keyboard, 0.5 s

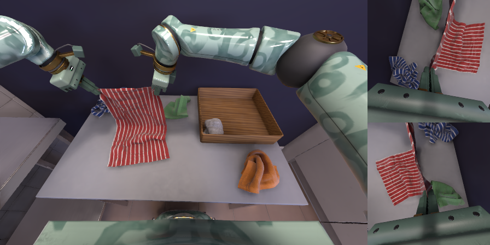R -105 305 394, -35 92 20, 4 -20 98, 2. L -346 305 396, 28 93 24, 6 23 -97, 2. Base. Head 0 52. Camera 1337, 0 79 61, 100 0 0

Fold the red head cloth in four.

R> x1
